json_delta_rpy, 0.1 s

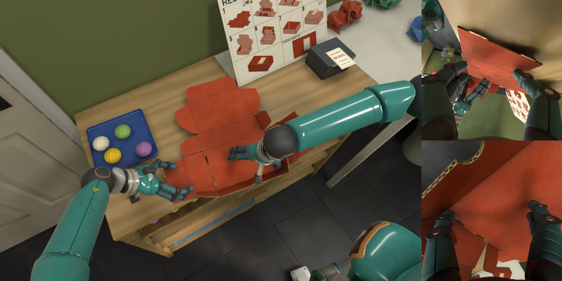R 474 66 825, 28 3 -96, 54 82 18, 126, tips 0 -76 145, 12 71 148, -12 72 148. L 502 297 838, 4 -72 -69, 97 18 -14, 79, tips 0 47 145, 12 -50 146, -12 -50 147. Base. Camera 217 269 1531, 46 -13 -88, -36 -93 -5

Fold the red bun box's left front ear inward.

{"left": {"grip": 0.67, "thumb": {"thumb_x": 0.0, "thumb_y": 1.3, "thumb_z": -0.1}}}
